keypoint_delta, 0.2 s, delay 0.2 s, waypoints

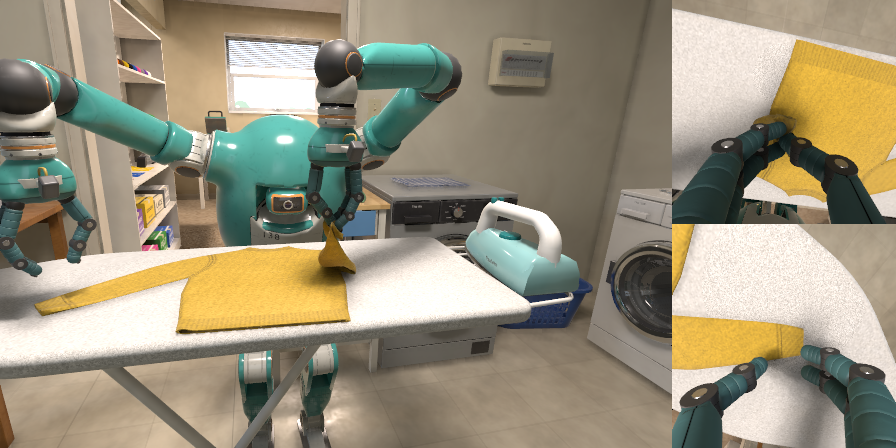R -411 209 516, 1 100 1, -63 1 -77, 33, tips 0 -26 146, 12 25 147, -12 25 147. L -1 163 603, -1 100 0, -94 -1 -35, 0, tips 0 3 145, 12 -6 147, -12 -5 147. Camera 1165, 1 28 96, 100 -2 0

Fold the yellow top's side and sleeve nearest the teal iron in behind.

R500499500503501504497501497t500500500i500500500m500500500 L483505497500501497499501500t500473483i500524486m500521488
